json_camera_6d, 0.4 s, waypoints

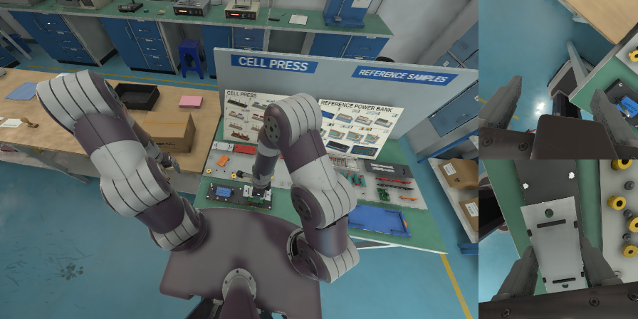R 84 155 752, 0 53 85, 18 -84 52, 55. L -329 60 726, -1 52 85, 96 -23 14, 94. Base. Camera 1641, 0 -53 -85
{"right": {"position": [0.084, 0.155, 0.752], "rotation": [-0.985, -0.149, 0.092, 0.175, -0.836, 0.519], "gripper": 0.055}, "left": {"position": [-0.329, 0.060, 0.726], "rotation": [-0.270, -0.823, 0.500, 0.963, -0.227, 0.145], "gripper": 0.094}, "base": [0.000, 0.000, 0.000]}

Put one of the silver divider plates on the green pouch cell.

{"right": {"position": [0.084, 0.159, 0.761], "rotation": [-0.984, -0.144, 0.100, 0.176, -0.836, 0.519], "gripper": 0.049}, "left": {"position": [-0.329, 0.059, 0.726], "rotation": [-0.270, -0.823, 0.500, 0.963, -0.227, 0.145], "gripper": 0.094}, "base": [0.000, 0.000, 0.000]}
